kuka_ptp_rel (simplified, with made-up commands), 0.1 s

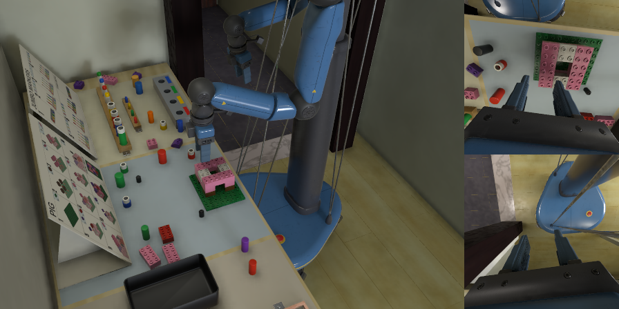R joints -2 -56 141 0 -96 -3, 71 -219 88, -19 -1 -98, -9 100 0, 46. L joints -13 -3 116 0 -112 5, 401 136 110, 2 -1 -100, 15 99 0, 45. Torso joints 701. Base. Camera 809 1131 1056, -34 -66 -67, -89 45 0

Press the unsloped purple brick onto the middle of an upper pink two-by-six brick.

R: PTP_REL {A1 -0.22, A2 0.05, A3 -0.01, A4 0.03, A5 -0.07, A6 0.22}
L: PTP_REL {A1 0.04, A2 0.03, A3 -0.06, A4 0.02, A5 0.01, A6 -0.03}
SET_base({forward -10.9, left -3.7, turn_left -2.32})
